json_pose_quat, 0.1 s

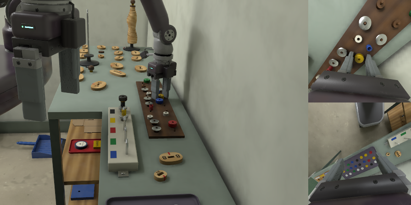R 353 -215 264, 0 0 -100, 0 100 0, 94. L 400 447 24, 0 -1 -100, 65 76 -1, 38. Base. Camera 572 -602 442, -17 91 -39, 98 20 5
{"right": {"position": [0.353, -0.215, 0.264], "rotation": [0.001, 0.000, -1.000, 0.000], "gripper": 0.094}, "left": {"position": [0.400, 0.447, 0.024], "rotation": [0.001, -0.348, -0.937, 0.003], "gripper": 0.038}, "base": [0.000, 0.000, 0.000]}

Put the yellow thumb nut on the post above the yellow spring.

{"left": {"position": [0.400, 0.446, 0.024], "rotation": [0.001, -0.348, -0.937, 0.004], "gripper": 0.020}}
